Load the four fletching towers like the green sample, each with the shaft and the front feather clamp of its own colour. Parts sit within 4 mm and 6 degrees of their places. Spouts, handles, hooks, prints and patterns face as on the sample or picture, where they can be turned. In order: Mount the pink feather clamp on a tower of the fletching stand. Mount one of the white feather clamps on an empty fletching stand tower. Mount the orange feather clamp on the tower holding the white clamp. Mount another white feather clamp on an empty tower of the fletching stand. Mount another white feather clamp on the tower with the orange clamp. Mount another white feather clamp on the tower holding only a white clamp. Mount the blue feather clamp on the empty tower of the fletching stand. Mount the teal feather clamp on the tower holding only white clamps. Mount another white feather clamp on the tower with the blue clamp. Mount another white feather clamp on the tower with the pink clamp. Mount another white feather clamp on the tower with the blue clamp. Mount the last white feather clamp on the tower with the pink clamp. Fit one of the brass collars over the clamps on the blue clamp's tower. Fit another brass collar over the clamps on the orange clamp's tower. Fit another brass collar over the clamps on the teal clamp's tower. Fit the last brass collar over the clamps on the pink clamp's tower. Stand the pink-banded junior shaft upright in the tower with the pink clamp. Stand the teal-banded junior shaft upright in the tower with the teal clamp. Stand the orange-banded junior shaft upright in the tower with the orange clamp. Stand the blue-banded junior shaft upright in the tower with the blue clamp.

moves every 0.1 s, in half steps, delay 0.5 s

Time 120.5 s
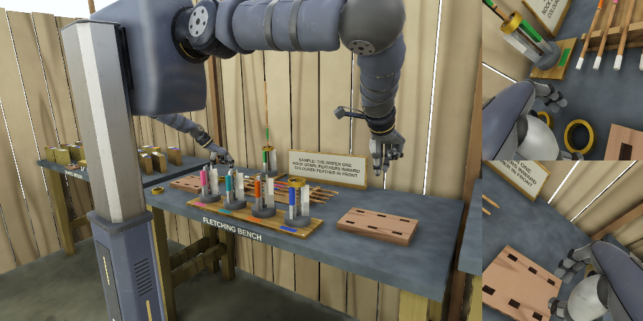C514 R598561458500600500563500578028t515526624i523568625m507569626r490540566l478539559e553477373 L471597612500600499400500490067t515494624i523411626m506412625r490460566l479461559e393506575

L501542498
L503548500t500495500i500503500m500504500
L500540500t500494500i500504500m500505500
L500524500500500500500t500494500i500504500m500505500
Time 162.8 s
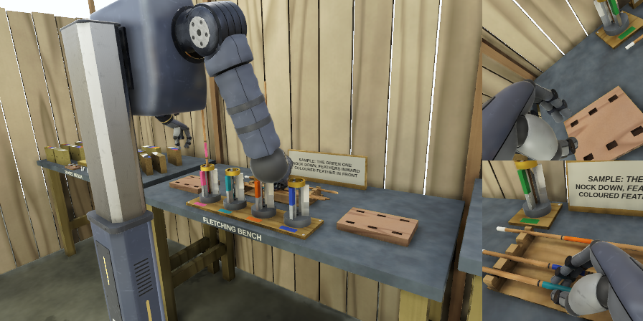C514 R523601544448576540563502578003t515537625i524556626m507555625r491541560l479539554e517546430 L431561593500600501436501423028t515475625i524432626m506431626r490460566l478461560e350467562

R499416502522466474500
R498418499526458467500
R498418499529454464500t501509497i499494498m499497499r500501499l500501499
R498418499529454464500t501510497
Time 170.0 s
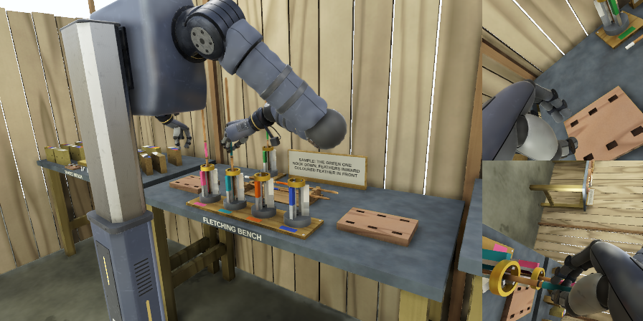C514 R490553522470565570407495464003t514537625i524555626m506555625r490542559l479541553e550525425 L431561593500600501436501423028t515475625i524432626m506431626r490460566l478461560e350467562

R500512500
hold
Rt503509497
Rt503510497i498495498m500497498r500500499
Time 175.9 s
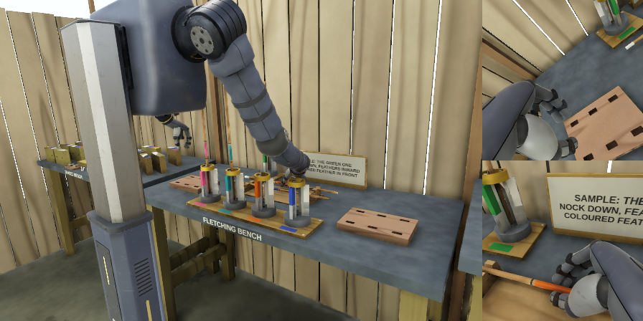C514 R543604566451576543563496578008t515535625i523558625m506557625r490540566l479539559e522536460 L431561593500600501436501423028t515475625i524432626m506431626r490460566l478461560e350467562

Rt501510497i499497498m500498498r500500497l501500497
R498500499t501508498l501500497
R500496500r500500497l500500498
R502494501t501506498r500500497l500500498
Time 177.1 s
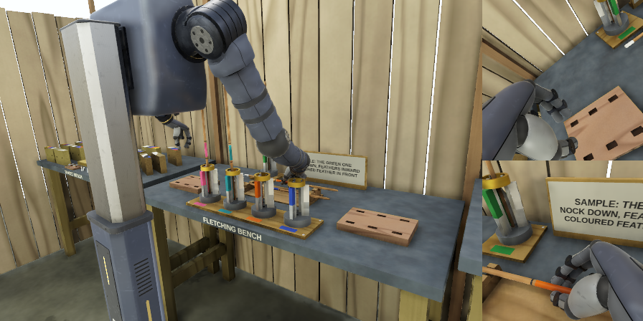C514 R544602566452576543563496578004t515535624i523555625m507552625r491540560l479540554e522537458 L431561593500600501436501423028t515475625i524432626m506431626r490460566l478461560e350467562

R498444496504496495500
R497426488508488489500e521508454
R494416478513476482500
R490408466520466472500t501506499r500501499
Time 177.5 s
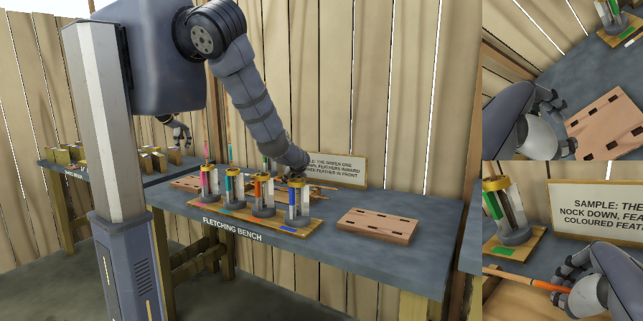C514 R544600566451576543563496578004t515535624i523555625m507552625r490541559l479540553e523537458 L431561594500600501436501423028t515475625i524432626m506431626r490460566l478461560e350467562

R486406458525458466500t501507498l500501499
R484406454528452461500i500496498m499498499r500501498
R486404455529450459500t501507497r500501498l500501498
R486406455529450459500t501508498i499494498m499496499
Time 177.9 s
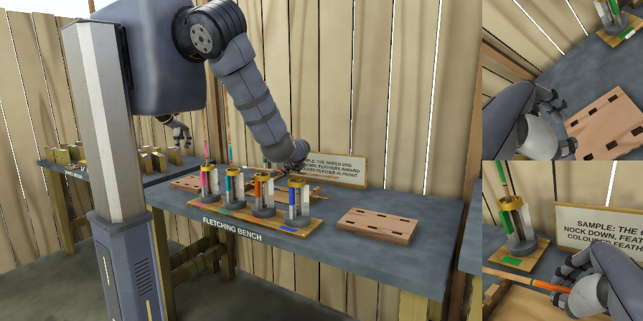C514 R543588564454577543558489581004t515535624i523555625m507552625r490541559l479540553e525539451 L431561593500600501436501423028t515475625i524432626m506431626r490460566l478461560e350467562

R486406455528450461500
R487406453528450461500m500497499r500501499
R487404453529450459500
R487404453529450459500
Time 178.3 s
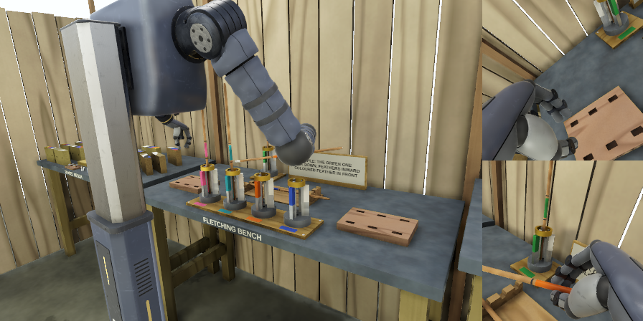C514 R540568555461581544524463590003t515536624i524555625m506553625r490542558l478541553e533537437 L431561593500600501436501423028t515475625i524432626m506431626r490460566l478461560e350467562

R488404455529450459500
R488406455529450459500
R488406455528450461500
R488408452528450461500
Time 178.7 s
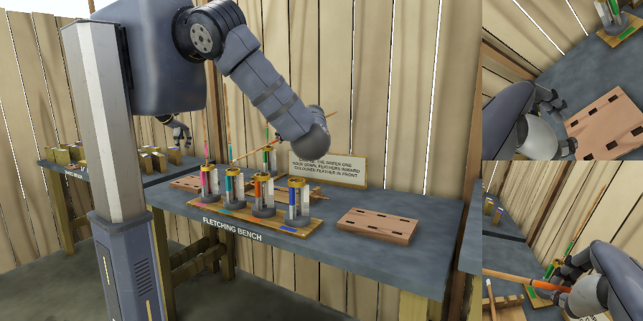C514 R537548545469582548479445581002t515536624i524555625m506552625r490543557l478542551e542532428 L431561593500600501436501423028t515475625i524432626m506431626r490460566l478461560e350467562

R483414448529450459500
R476432441529450459500
R468452432528450461500
R457474422528450461500
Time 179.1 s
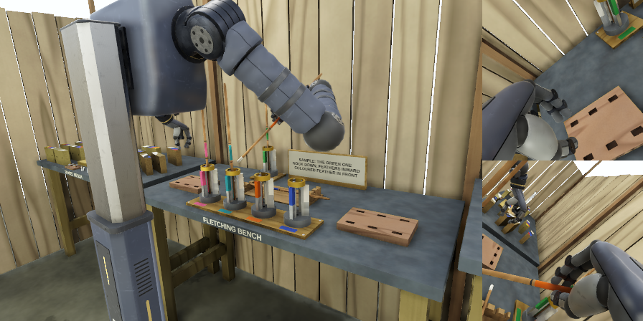C514 R534528536476580555437444553002t515536624i524555625m506552625r490543556l478542551e549526425 L431561593500600501436501423028t515475625i524432626m506431626r490460566l478461560e350467562

R452490416528452461500
R451502418527454463500
R455508428523458468500
R467516447518468476500
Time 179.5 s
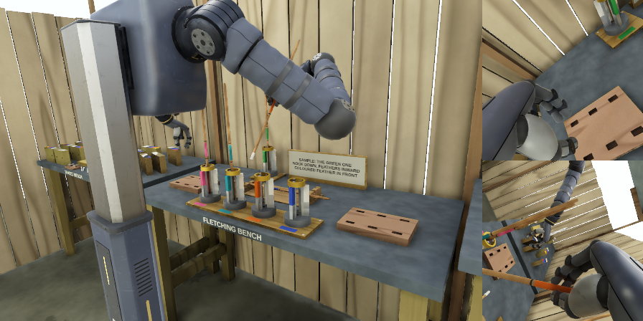C514 R530512524478575563409460515002t515536624i524555625m506552625r490543556l478542551e555520424 L431561593500600501436501423028t515475625i524432626m506431626r490460566l478461560e350467562

R480520466512480484500
R490520483506490492500t500507498i499496499m500498499
R498514496t500505499m500499500r500500501
R500508500t500505498r500499501l501500501
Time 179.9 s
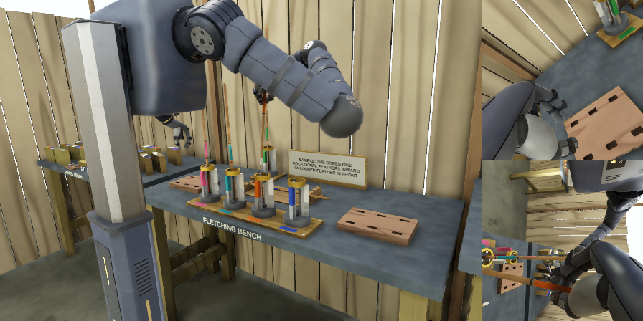C514 R520511507476568569403488478002t515536624i524555625m506552625r490543556l478542551e556518416 L431561593500600501436501423028t515475625i524432626m506431626r490460566l478461560e350467562

hold
R500500500m500498499r500499501
hold
hold
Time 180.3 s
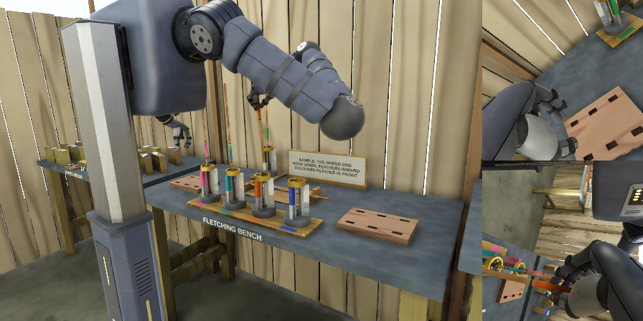C514 R515514501474566571406501465003t515536624i524555626m506552625r490543556l478542551e554518410 L431561593500600501436501423028t515475625i524432626m506431626r490460566l478461560e350467562

R496498499
R492498501
R490498500500500503500
R490500500
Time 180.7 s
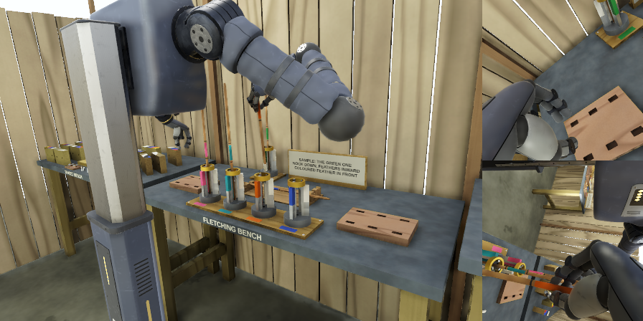C514 R516515501474566571406501465003t515535624i524555626m506552625r490542558l479541552e554518410 L431561593500600501436501423028t515475625i524432626m506431626r490460566l478461560e350467562

R493514500
R498528499
R503530500
R504526501500500503500
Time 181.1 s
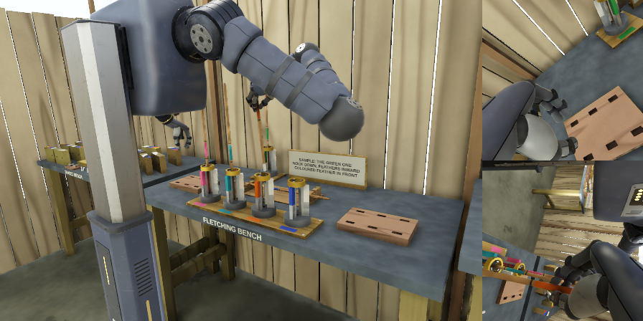C514 R514515501474566571406500465003t515535624i524555626m506552625r490542558l479541552e554518410 L431561593500600501436501423028t515475625i524432626m506431626r490460566l478461560e350467562

R508520503
R510514507
R510508510
R512506511
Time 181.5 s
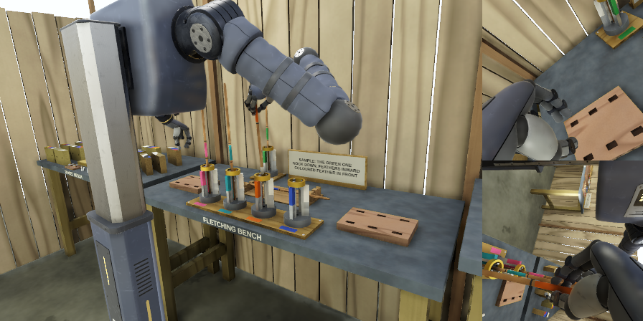C514 R513519501473565571406499465003t515535624i524555626m506552625r490542558l479541552e553520409 L431561593500600501436501423028t515475625i524432626m506431626r490460566l478461560e350467562

R510510507499500502500
R503514500
R496512492
R492506487502500501500
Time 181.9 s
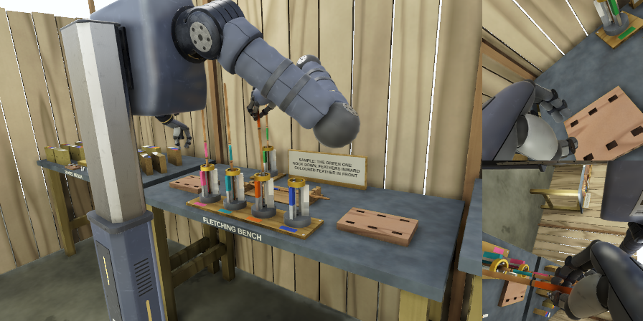C514 R515522502472565571406498465003t515535624i524555626m506552625r490542558l479541552e551521408 L431561593500600501436501423028t515475625i524432626m506431626r490460566l478461560e350467562

R493502485
R493500485
R494500488499498502500
R496504492t502507499l500499501
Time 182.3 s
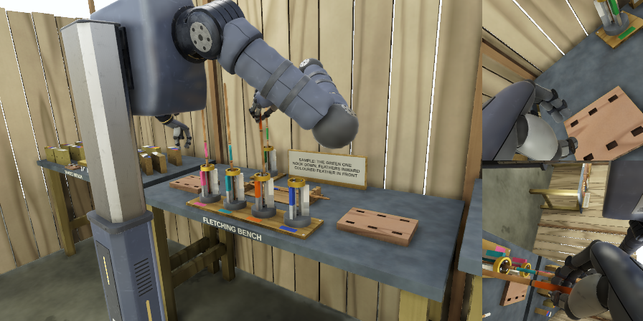C514 R516525503471565570406497465003t515535624i524555626m506552625r490542558l479541552e551522409 L431561594500600501436501423028t515475625i524432626m506431626r490460566l478461560e350467562

R501510498499500502500t502508498
R505512504499500502500t502509497m500497498r500501499l499500500
R505508504499500502500t502506498m500498499
Rr499500500l500501500
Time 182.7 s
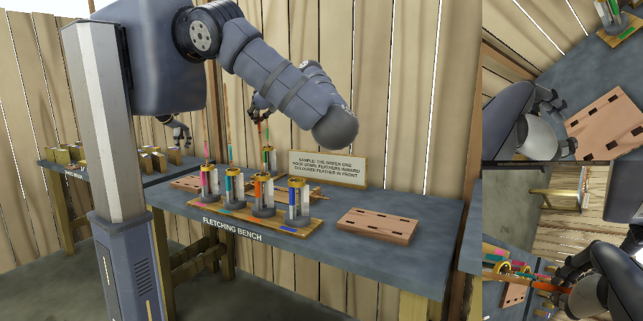C514 R515525500471564571406497465003t514535624i524554626m506552625r490542558l479541552e549521405 L431561593500600501436501423028t515475625i524432626m506431626r490460566l478461560e350467562

Rl501500500
Rt501506499
R500502500
R502514501
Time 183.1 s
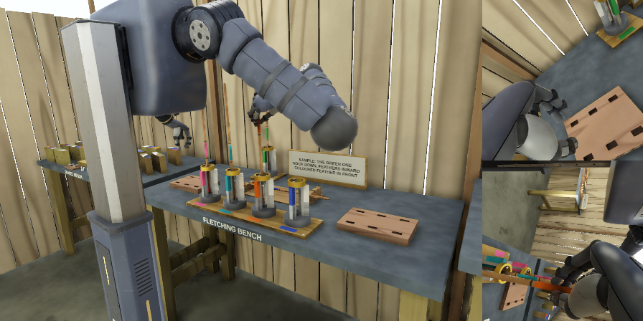C514 R515527500470564571407495464003t515535624i524554626m506552625r490542558l478541552e549522404 L431561593500600501436501423028t515475625i524432626m506431626r490460566l478461560e350467562

R502530501
R502546501
R500556500
R501560498500500503500
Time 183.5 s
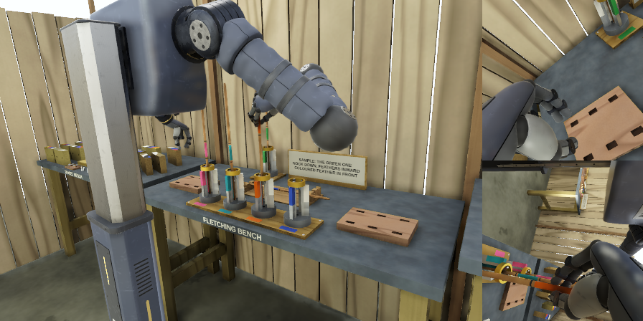C514 R515527500470564571407495464003t515535624i524554626m506552625r489542558l478541552e549522405 L431561593500600501436501423028t515475625i524432626m506431626r490460566l478461560e350467562

R501558498
R501548498
R500536500
R500528500
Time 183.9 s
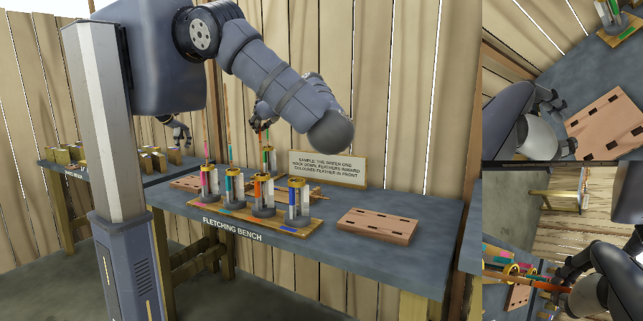C514 R515535500470564571407495464003t515535625i524554626m506552625r489542558l478541552e547523404 L431561593500600501436501423028t515475625i524432626m506431626r490460566l478461560e350467562

R502522501
R500512500
R500504500
hold
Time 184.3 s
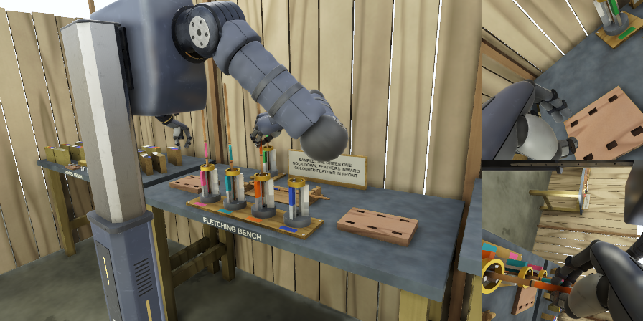C514 R516546500469563571407494464003t515535625i524554626m506552625r489542558l478541552e543526402 L431561593500600501436501423028t515475625i524432626m506431626r490460566l478461560e350467562

hold
R500510500
R500522500
R500524500
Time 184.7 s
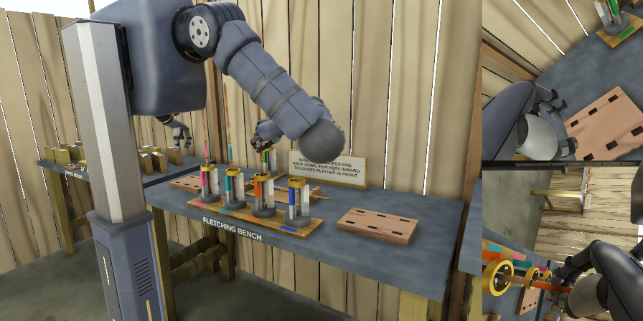C514 R516550500469563571407494464003t515535625i524554626m506552625r489542558l478541552e542527401 L431561593500600501436501423028t515475625i524432626m506431626r490460566l478461560e350467562

R501518498
R501510498
R498504499
hold
hold
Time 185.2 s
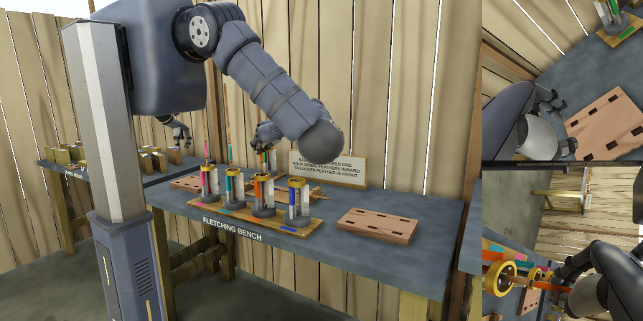C514 R516552500469563571407494464003t515535625i524554626m506552625r489542558l478541552e541528401 L431561593500600501436501423028t515475625i524432626m506431626r490460566l478461560e350467562

R500502500t501505499i500498499l500500501
R502504501t500502500i500499500m500499500l500500501
R500502500t500499500i500501500m500501500l500500499
R501500498t500498500i500502500m500502500l500500499
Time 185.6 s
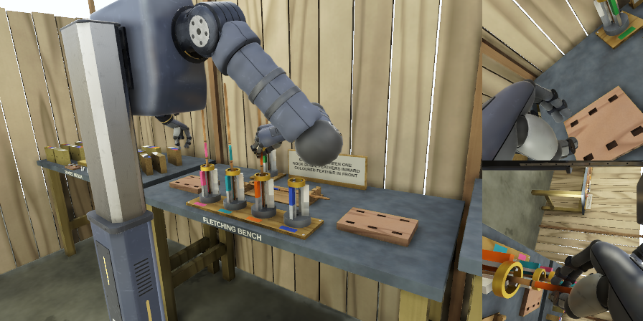C514 R516554500469563571407494464003t515535625i524554626m506552625r489542558l478541552e540528401 L431561593500600501436501423028t515475625i524432626m506431626r490460566l478461560e350467562

R505498489t501496500i500504500m500504500
R512498477t501496500i500505500m500505500
R520500458500502500500t501492500i500510500m500512500r500500502l501499503
R527500445497506498500t500499500i500503500m500506500r500500503l501499504e508464444
R534498460490518497500t500502500i500501500r500500504
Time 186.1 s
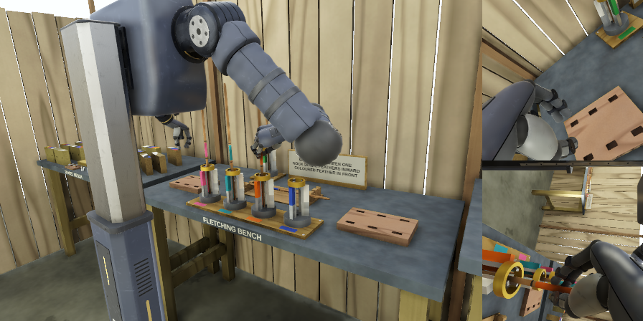C514 R516555500469563571407494464004t514534625i524555626m506552626r489542558l478541553e540529401 L431561593500600501436501423028t515475625i524432626m506431626r490460566l478461560e350467562

R534496490481530496500m500499500r500500503l500500503
R533496529472546495500
R532496558465558494500r500500502l500500502
R532496572461562499500
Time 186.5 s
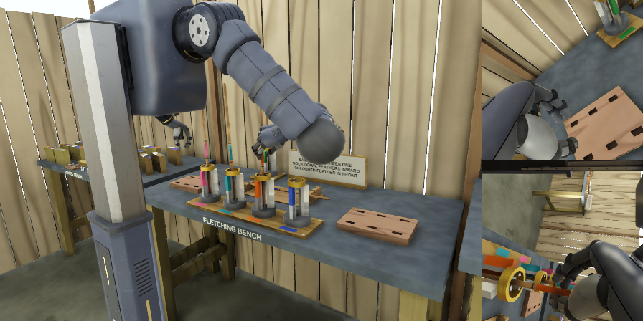C514 R518555495469564571407494465015t515530625i524561626m506559626r489542558l478541553e540526397 L431561594500600501436501423028t515475625i524432626m506431626r490460566l478461560e350467562

R532496575460564504500r500500502
R535496577461566509500l501500501
R535496577462566515500r500499501
R535498577464566519500
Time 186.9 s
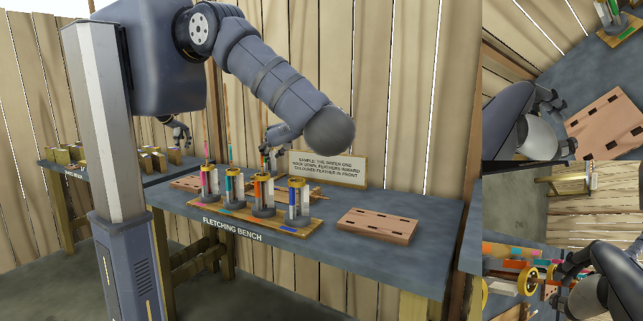C514 R526554492486574566401494486015t515531625i524562626m506562626r489542562l478540557e543521391 L431561593500600501436501423028t515475625i524432626m506431626r490460566l478461560e350467562

R534502576465566521500l500499501
R526512570467566525500r500499501e488520585
R514526562472566529500
R502544556477566532500l501500500
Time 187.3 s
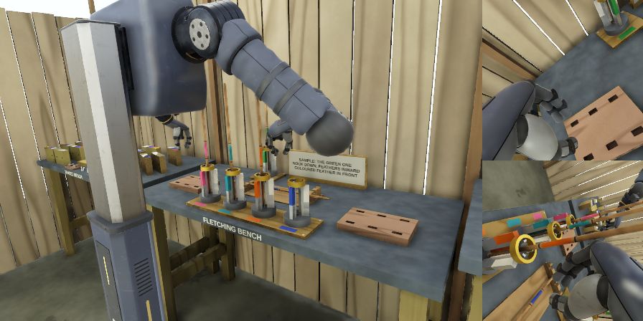C514 R534554507510590543406495534015t515531625i524562626m506562626r489542564l478540558e546525405 L431561593500600501436501423028t515475625i524432626m506431626r490460566l478461560e350467562

R492556549481566533500
R486564544486564537500
R485566541489564539500
R484568540494566540500
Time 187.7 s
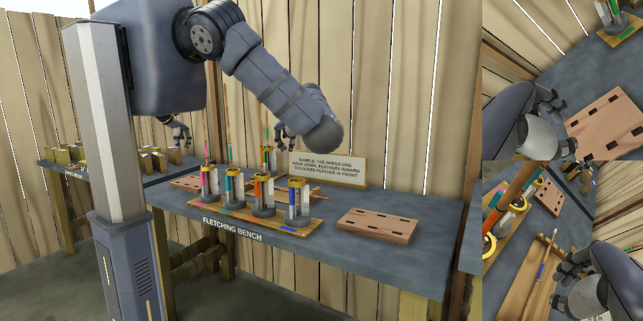C514 R541556522508599513433496574015t515531625i524562626m506562626r490541565l478539559e547528424 L431561594500600501436501423028t515475625i524432626m506431626r490460566l478461560e350467562

R484568540499566539500
R483570537505566541500
R483570534509566539500e430532499
R482566532511562535500e451522489
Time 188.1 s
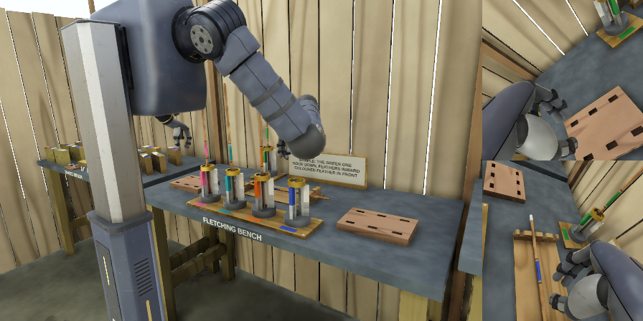C514 R539566533486599499476498597015t515531625i524562626m506562626r490540566l479539559e539534435 L431561593500600501436501423028t515475625i524432626m506431626r490460566l478461560e350467562

R485558528512554531500e472512487
R489544519511540523500e487506488
R492526511508526513500e494504491
R496512505505514506500e497502493
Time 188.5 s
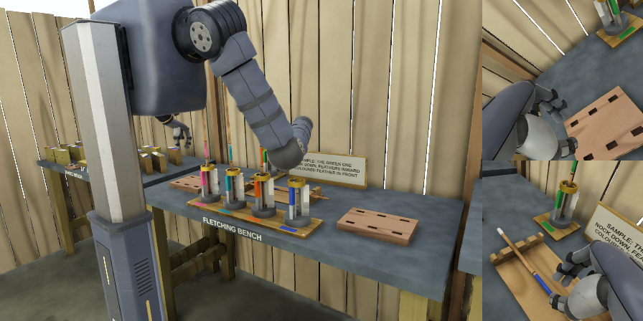C514 R535580542459590511524499597015t515531625i524562626m506562626r490540566l479539559e526541438 L431561593500600501436501423028t515475625i524432626m506431626r490460566l478461560e350467562

hold
hold
R501500498
R501502498
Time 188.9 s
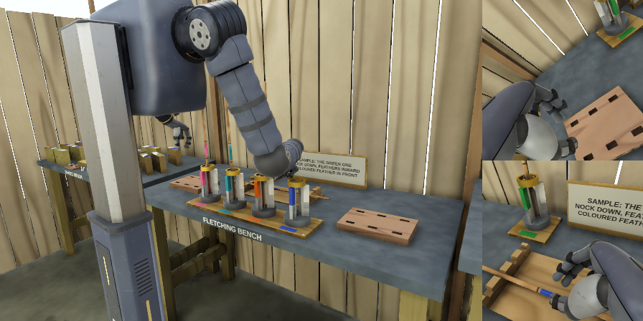C514 R531591549448578535558502581015t515531625i524562626m506562626r490540566l479539559e519544436 L431561593500600501436501423028t515475625i524432626m506431626r490460566l478461560e350467562

R500512500
R500526500e511496505
R502542501500500497500e521490508
R504550501e518492513
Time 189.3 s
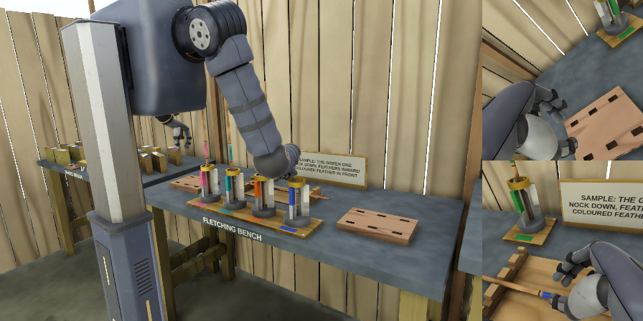C514 R531593550448575540563502577015t515531625i524562626m506562626r490540566l479539559e519544436 L431561593500600501436501423028t515475625i524432626m506431626r490460566l478461560e350467562

R503540500e506496512
R500524500e500500510
R500510500
R498504499
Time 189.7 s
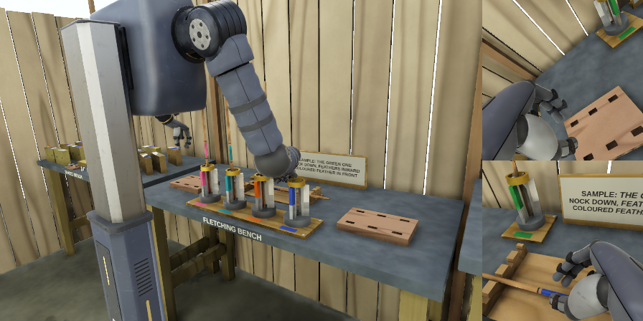C514 R531597550448576540563502578015t515531625i524562626m506562626r490540566l479539559e520544436 L431561593500600501436501423028t515475625i524432626m506431626r490460566l478461560e350467562

hold
Rt500506500i500495500m500495500
Rt500507500i500494500m500494500
Ri500494500m500494500
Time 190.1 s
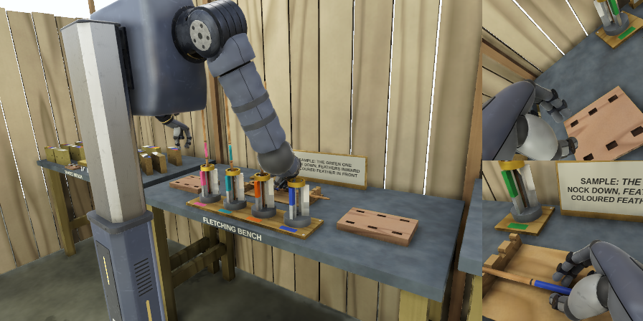C514 R532604551449576540563501577015t515531625i524562626m506562626r490540566l479539559e522543438 L431561593500600501436501423028t515475625i524432626m506431626r490460566l478461560e350467562

Rt500502499i500494499m500494499
Rt500501499i500497500m500494500
R500498500t500506498i499497499m500499499
R500496500t501511497i499496498m500499498r500500498l500500499
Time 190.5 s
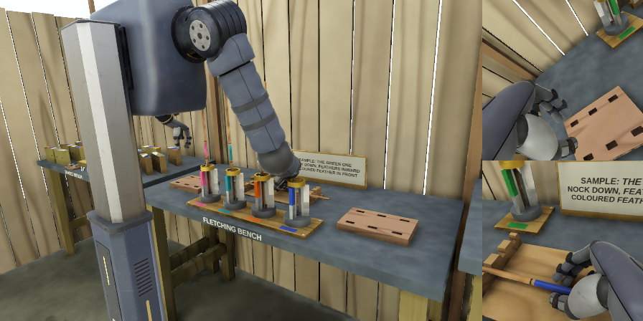C514 R532604550449576540563501578011t515534625i524559626m506560626r490540566l479539559e522543438 L431561593500600501436501423028t515475625i524432626m506431626r490460566l478461560e350467562

R500490500t501512497r500500497l500500497
R500484500t501509498
Rr500500497
Rr500500497l501501498
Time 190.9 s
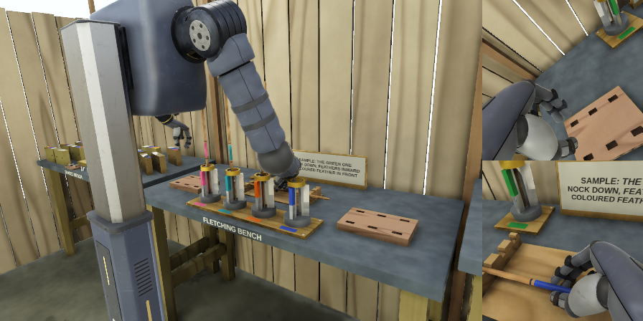C514 R532604550449576540563501578004t515535625i524555626m506553626r490540566l479539559e522543438 L431561593500600501436501423028t515475625i524432626m506431626r490460566l478461560e350467562

Rl501501498
hold
R500498500r500501498l500501498
R500490500
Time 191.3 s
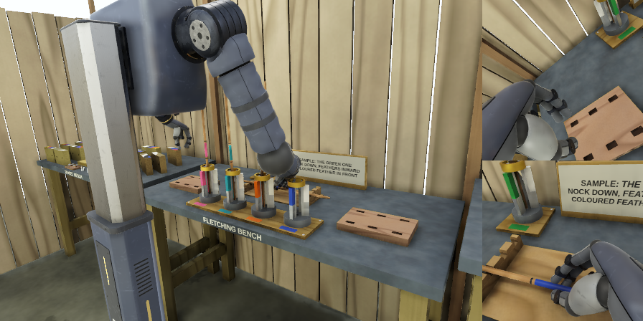C514 R531602550449576540563501577003t515537625i525556626m506555625r490540563l479539557e522543438 L431561593500600501436501423028t515475625i524432626m506431626r490460566l478461560e350467562

R500480500
R501460498500498500500
R504442495498494496500
R510424490494484491500
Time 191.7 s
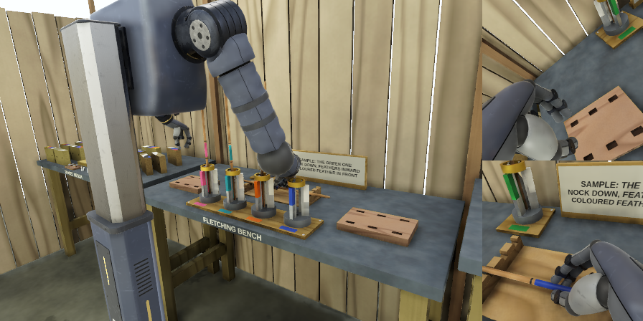C514 R531602550449576540563501577003t514537625i525556625m506555625r490540561l479540555e522543438 L431561593500600501436501423028t515475625i524432626m506431626r490460566l478461560e350467562

R516410484491474486500t502509497i498495498m500497499r500501499
R525400476488464476500i498494498l500500499
R528398468483454468500t503510497r500501498
R530396465484448464500m499497499l500500498
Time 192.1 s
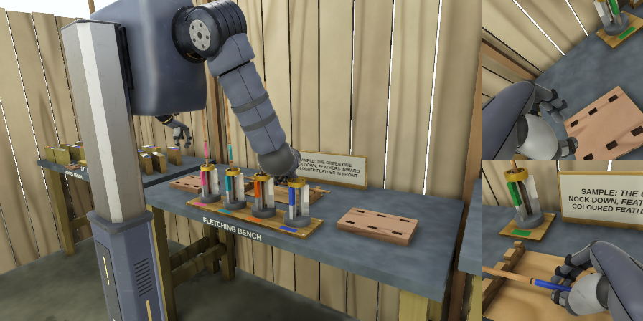C514 R532596550449576540562501578003t514537625i525556625m506555625r490541559l478541553e522543436 L431561593500600501436501423028t515475625i524432626m506431626r490460566l478461560e350467562

R531394463488446462500r500501498
R530394462493446463500l500501499
R528394461495446462500
R529396459499446460500
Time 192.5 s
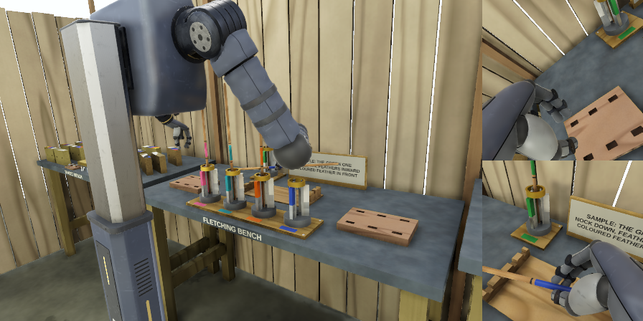C514 R536577545454586523545500589003t515537625i524556625m507554625r490542558l478541553e532539433 L431561593500600501436501423028t515475625i524432626m506431626r490460566l478461560e350467562

R530396458504444461500
R529396457508446461500
R529396457511446464500
R530398455514446463500
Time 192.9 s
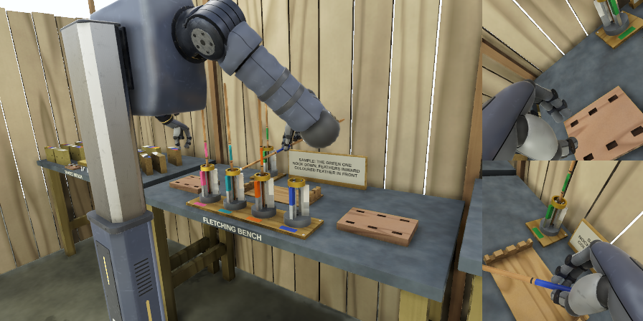C514 R543555537476597502509500600002t515537625i524556626m506554625r490543556l478542551e549526433 L431561593500600501436501423028t515475625i524432626m506431626r490460566l478461560e350467562

R530402452517446466500
R519416442523448468500
R508434431527448470500
R489460413527448473500
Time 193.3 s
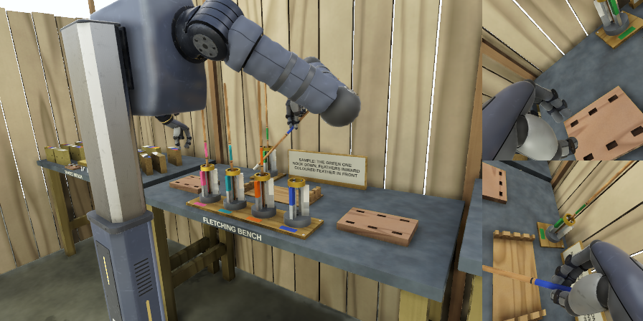C514 R550533528505600502470499595002t515537625i524556626m506554625r490543556l478542551e560513431 L431561593500600501436501423028t515475625i524432626m506431626r490460566l478461560e350467562

R474480402529448477500
R467494405527454483500
R469502413525460486500e461432366
R471506425523464489500t501510497e462380371
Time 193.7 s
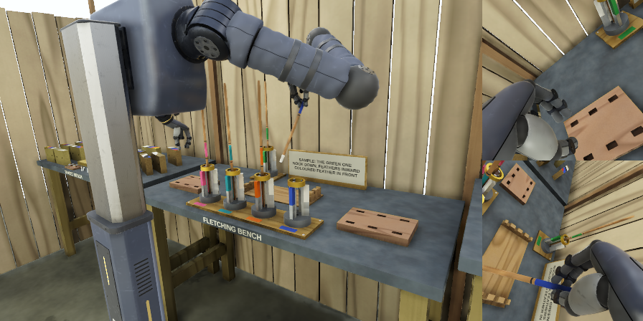C514 R556514517526594523435499576002t515537625i524556626m506554625r490543556l478542551e566503421 L431561594500600501436501423028t515475625i524432626m506431626r490460566l478461560e350467562

R474506440520468492500e469332403
R480506453518474496500e473312446
R486508461515480496500e473348476
R490508459514482495500e470408483
